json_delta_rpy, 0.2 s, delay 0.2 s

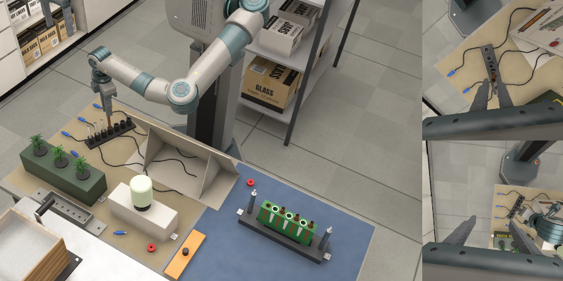R 495 -325 439, 0 0 -100, 0 100 0, 90. L 504 -130 139, 0 0 -100, 42 91 0, 21. Base. Camera 1415 825 1414, -59 -31 -74, -54 84 7

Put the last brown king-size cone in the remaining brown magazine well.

{"left": {"position": {"x": -0.5, "y": 0.7, "z": -0.1}}}
